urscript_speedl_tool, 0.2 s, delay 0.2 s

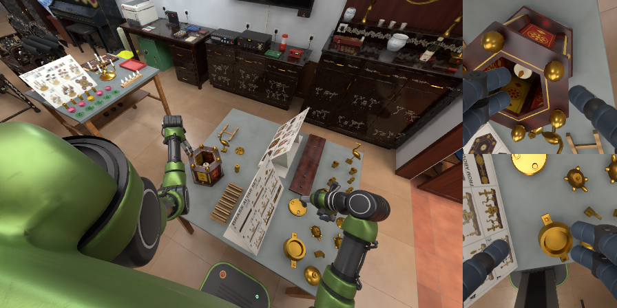R 315 674 244, 10 99 14, 84 0 -55, 53, tips 0 -36 145, 12 35 146, -12 34 146. L -247 777 625, 21 98 -6, -57 17 81, 50, tips 0 34 145, 12 -33 146, -12 -33 146. Base. Head 28 53. Camera 1820, 0 80 60, 100 0 0

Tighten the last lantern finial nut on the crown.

speedl(in_tool([0.000, 0.000, 0.000, 0.00, 0.00, 0.00]), a=5) # right
rq_move(147) # right
set_thumb([0.000, 0.000, 0.000]) # right
set_index([0.000, 0.000, 0.000]) # right
set_middle([0.000, 0.000, 0.000]) # right
speedl(in_tool([0.088, -0.055, -0.033, 0.19, -0.90, -1.68]), a=5) # left
rq_move(154) # left
set_thumb([0.000, 0.000, 0.000]) # left
set_index([0.000, 0.000, 0.000]) # left
set_middle([0.000, 0.000, 0.000]) # left
set_base([0.000, 0.000, 0.00])
set_head([0.00, 0.00])
